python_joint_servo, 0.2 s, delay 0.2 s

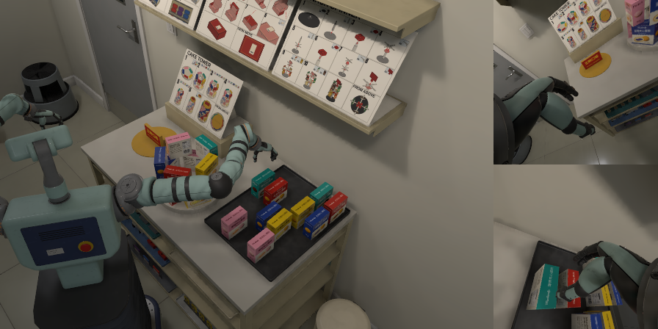R joints 116 132 -112 88 91 -84 97, 287 -757 204, 8 1 -100, 2 -100 -1, 60, tips 13 3 105, 18 76 106, 3 75 105. L joints 99 55 -70 73 134 -75 13, 613 108 255, -14 -12 -98, -65 76 0, 61, tips 12 -3 104, 18 -76 105, 3 -76 105. Torso joints 201. Base. Camera -966 -387 1417, 70 -17 -69, -22 -98 1
right.servo_j([2.020, 2.306, -1.955, 1.529, 1.587, -1.471, 1.687])
right.gripper.move(0.060)
right.move_thumb(0.013, 0.003, 0.105)
right.move_index(0.018, 0.076, 0.106)
right.move_middle(0.003, 0.075, 0.105)
left.servo_j([1.735, 0.961, -1.214, 1.279, 2.333, -1.301, 0.228])
left.gripper.move(0.061)
left.move_thumb(0.012, -0.003, 0.104)
left.move_index(0.018, -0.076, 0.105)
left.move_middle(0.003, -0.076, 0.105)
torso.move(0.201)
base.move(0.000, 0.000, 0.000)

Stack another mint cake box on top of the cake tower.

right.servo_j([1.900, 2.041, -2.075, 1.344, 1.803, -1.751, 2.389])
right.gripper.move(0.061)
right.move_thumb(0.013, 0.002, 0.105)
right.move_middle(0.003, 0.074, 0.105)
left.servo_j([1.730, 0.959, -1.215, 1.278, 2.332, -1.299, 0.225])
left.move_thumb(0.012, -0.002, 0.104)
torso.move(0.202)
